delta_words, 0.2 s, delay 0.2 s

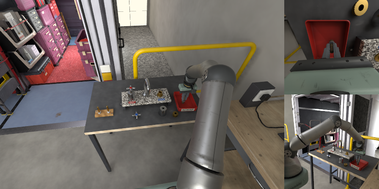R 298 682 666, 0 100 0, -99 0 -13, 10. Base. Head -8 44. Camera 737, 0 70 72, 100 0 0

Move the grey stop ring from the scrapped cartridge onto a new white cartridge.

R down 2 near 1 tipaway 0 open 28 B500500500
